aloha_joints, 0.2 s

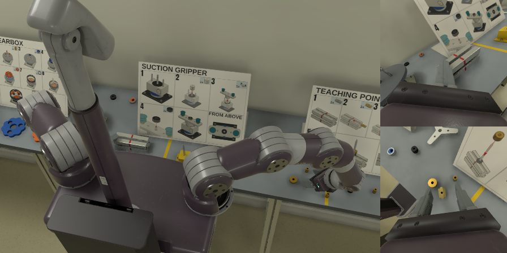R joints 60 81 19 54 -132 -51 -148, 378 -482 52, 41 46 -79, 75 -66 0, 56. L joints 50 91 29 78 -76 -80 134, 398 257 63, 84 -49 -23, -53 -70 -47, 0. Torso joints 891. Base. Camera -501 -326 1417, 59 18 -79, 24 -97 -5
[0.870, 1.586, 0.498, 1.360, -1.332, -1.399, 2.341, 0.00, 1.047, 1.411, 0.334, 0.949, -2.296, -0.891, -2.585, 0.60, 0.891, 0.000, 0.000, 0.000]

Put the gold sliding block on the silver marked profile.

[0.860, 1.587, 0.498, 1.360, -1.318, -1.383, 2.343, 0.00, 1.043, 1.437, 0.339, 0.934, -2.283, -0.880, -2.599, 0.36, 0.890, 0.000, 0.000, 0.000]
